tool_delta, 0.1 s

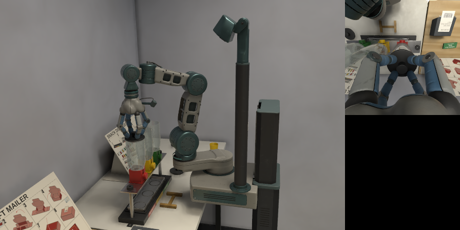R -184 470 1374, 0 100 0, -87 0 -49, 44, tips 0 -32 157, 30 0 157, 0 31 157, -30 0 157. Base. Camera 851, -1 28 96, 100 4 0

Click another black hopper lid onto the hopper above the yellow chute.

R500500500500500500502t500500501i502500501m500503500r497500500 B500500500
